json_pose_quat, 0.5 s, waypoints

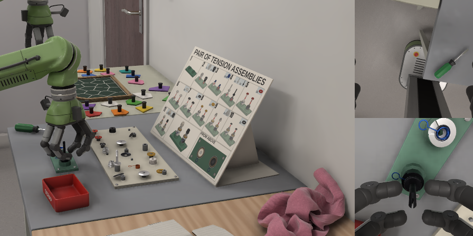R 398 -209 33, 4 -5 -100, 84 54 0, 21, tips 18 -19 130, 18 19 131, -18 16 130, -18 -16 130. L 369 198 201, -1 0 -100, 20 -98 0, 126, tips 18 74 147, 18 -74 147, -18 -74 147, -18 74 147. Base. Camera 261 -1535 587, 28 90 -32, 96 -29 2
{"right": {"position": [0.398, -0.209, 0.033], "rotation": [0.028, 0.482, 0.876, -0.013], "gripper": 0.021, "thumb": [0.018, -0.019, 0.130], "index": [0.018, 0.019, 0.131], "middle": [-0.018, 0.016, 0.130], "ring": [-0.018, -0.016, 0.130]}, "left": {"position": [0.369, 0.198, 0.201], "rotation": [0.001, -0.995, -0.102, 0.002], "gripper": 0.126, "thumb": [0.018, 0.074, 0.147], "index": [0.018, -0.074, 0.147], "middle": [-0.018, -0.074, 0.147], "ring": [-0.018, 0.074, 0.147]}, "base": [0.000, 0.000, 0.000]}

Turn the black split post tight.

{"right": {"position": [0.406, -0.191, 0.033], "rotation": [0.034, -0.052, 0.998, 0.003], "gripper": 0.020, "thumb": [0.018, -0.018, 0.130], "index": [0.018, 0.017, 0.130], "middle": [-0.018, 0.017, 0.130], "ring": [-0.018, -0.017, 0.130]}}
